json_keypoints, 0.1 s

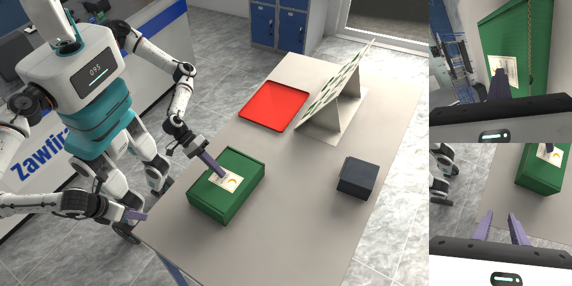R 462 -304 920, 16 42 -89, 98 0 17, 40. L 626 -18 876, 78 -12 -62, -61 9 -79, 0. Base. Camera 1012 -559 1818, -39 53 -75, 88 47 -12
{"right": {"points": [443.1, -354.4, 1027.6, 432.5, -304.1, 915.1, 491.6, -304.1, 925.6]}, "left": {"points": [533.0, -3.8, 949.7, 620.4, -16.9, 867.9, 632.6, -18.8, 883.7]}, "base": [0.0, 0.0, 0.000]}

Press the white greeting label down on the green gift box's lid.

{"right": {"points": [443.2, -354.6, 1027.4, 432.7, -304.2, 914.9, 491.7, -304.3, 925.4]}, "left": {"points": [533.8, -4.0, 946.6, 621.1, -17.0, 864.7, 633.4, -18.8, 880.6]}, "base": [0.1, 0.0, 0.000]}
